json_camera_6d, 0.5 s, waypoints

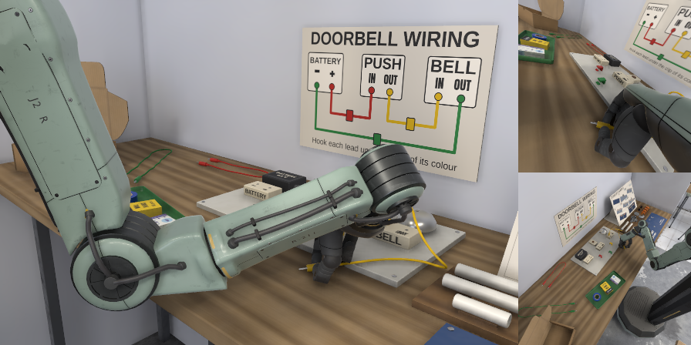R 97 165 772, -25 90 37, 11 -35 93, 0, tips 23 41 127, 25 66 129, 8 53 85, -13 49 76. Camera 377, 0 -96 -29
{"arm": {"position": [0.097, 0.165, 0.772], "rotation": [-0.963, -0.268, 0.011, 0.109, -0.353, 0.929], "gripper": 0.000, "thumb": [0.023, 0.041, 0.127], "index": [0.025, 0.066, 0.129], "middle": [0.008, 0.053, 0.085], "ring": [-0.013, 0.049, 0.076]}}

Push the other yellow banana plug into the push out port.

{"arm": {"position": [0.098, 0.144, 0.766], "rotation": [-0.964, -0.267, 0.012, 0.109, -0.353, 0.929], "gripper": 0.000, "thumb": [0.023, 0.045, 0.127], "index": [0.025, 0.063, 0.129], "middle": [0.008, 0.053, 0.078], "ring": [-0.013, 0.050, 0.071]}}
